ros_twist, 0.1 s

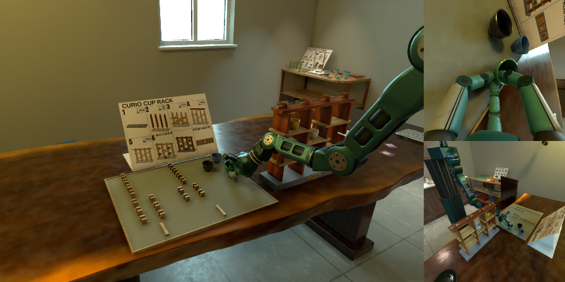R 643 -85 29, 71 -29 -64, -2 -92 38, 4, tips 0 -9 152, 11 6 153, -8 5 152. Base. Camera 56 771 605, 58 -71 -39, -77 -64 2

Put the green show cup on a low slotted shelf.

twist: {linear: {x: 0.000, y: 0.000, z: 0.043}, angular: {x: 0.00, y: 0.00, z: 0.00}}
gripper: {position: 0.000}
thumb: {thumb_x: 0.000, thumb_y: 0.011, thumb_z: -0.004}
index: {index_x: 0.000, index_y: 0.000, index_z: 0.000}
middle: {middle_x: 0.013, middle_y: -0.007, middle_z: -0.003}
cmd_vel: {linear: {x: 0.000, y: 0.000}, angular: {z: 0.00}}
